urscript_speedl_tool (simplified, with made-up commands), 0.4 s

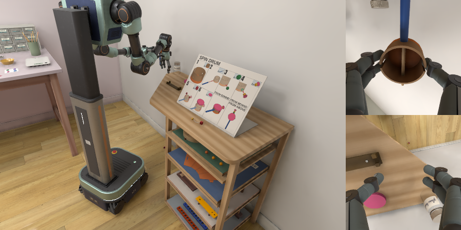R -39 537 1584, 2 99 16, -48 -14 87, 69, tips 0 -44 146, 12 43 147, -12 42 146. L -111 448 1821, 99 -10 -1, 0 -8 100, 65, tips 0 42 146, 12 -40 147, -12 -41 147. Base. Camera 1544, 2 52 86, 100 -3 0

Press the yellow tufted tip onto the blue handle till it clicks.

right: speedl(in_tool([0.001, -0.001, -0.001, 0.00, 0.00, 0.00]), a=5)
right: rq_move(114)
right: set_thumb([0.000, 0.000, 0.000])
right: set_index([0.000, 0.000, 0.000])
right: set_middle([0.000, 0.000, 0.000])
left: speedl(in_tool([-0.001, -0.001, 0.000, 0.00, 0.00, 0.00]), a=5)
left: rq_move(154)
left: set_thumb([0.000, 0.000, 0.000])
left: set_index([0.000, 0.000, 0.000])
left: set_middle([0.000, 0.000, 0.000])
set_base([0.037, 0.028, 0.034])
